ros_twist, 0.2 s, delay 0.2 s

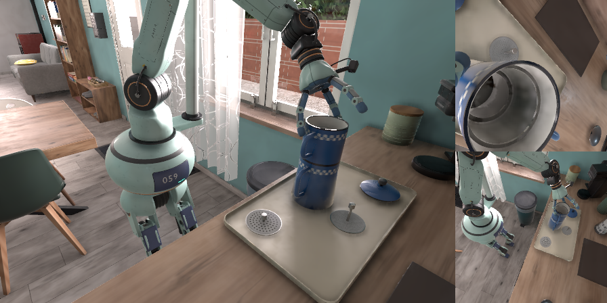R 534 199 239, 62 -19 -76, 13 -93 34, 137, tips 0 -70 150, 71 41 147, -66 42 148. Base. Camera 788 -374 463, -65 59 -47, 67 74 1

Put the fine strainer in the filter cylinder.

twist: {linear: {x: -0.018, y: 0.005, z: 0.083}, angular: {x: 0.00, y: 0.00, z: 0.00}}
gripper: {position: 0.142}
thumb: {thumb_x: 0.000, thumb_y: 0.000, thumb_z: 0.000}
index: {index_x: 0.000, index_y: 0.000, index_z: 0.000}
middle: {middle_x: 0.000, middle_y: 0.000, middle_z: 0.000}
cmd_vel: {linear: {x: 0.000, y: 0.000}, angular: {z: 0.00}}
